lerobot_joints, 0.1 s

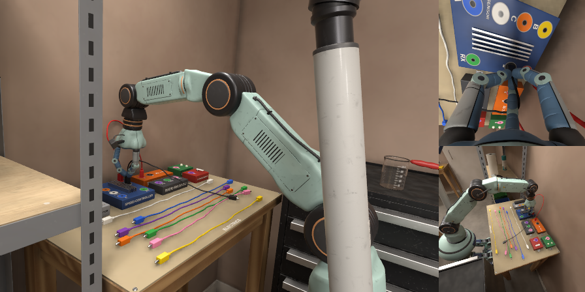R joints 3 33 56 1 73 11, 626 -26 68, 10 0 -99, 97 -24 10, 2, tips 0 -9 145, 9 4 145, -7 6 146. Torso joints 127. Base. Camera -112 595 356, 53 -83 -19, -83 -55 8
{"j1.pos": 2.6, "j2.pos": 33.1, "j3.pos": 56.1, "j4.pos": 1.0, "j5.pos": 73.2, "j6.pos": 11.3, "grip.pos": 2, "thumb_x.pos": 0.0, "thumb_y.pos": -8.7, "thumb_z.pos": 145.3, "index_x.pos": 9.1, "index_y.pos": 3.7, "index_z.pos": 145.0, "middle_x.pos": -6.9, "middle_y.pos": 6.1, "middle_z.pos": 146.3, "t1.pos": 127.2, "forward.pos": 0.0, "left.pos": 0.0, "turn_left.pos": 0.0}

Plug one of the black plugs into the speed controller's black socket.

{"j1.pos": 2.6, "j2.pos": 34.1, "j3.pos": 56.2, "j4.pos": 1.0, "j5.pos": 72.6, "j6.pos": 11.2, "grip.pos": 0, "thumb_x.pos": 0.0, "thumb_y.pos": -3.0, "thumb_z.pos": 142.3, "index_x.pos": -1.4, "index_y.pos": -0.7, "index_z.pos": 140.1, "middle_x.pos": 3.6, "middle_y.pos": -1.9, "middle_z.pos": 139.2, "t1.pos": 126.8, "forward.pos": -0.1, "left.pos": 0.1, "turn_left.pos": 0.0}
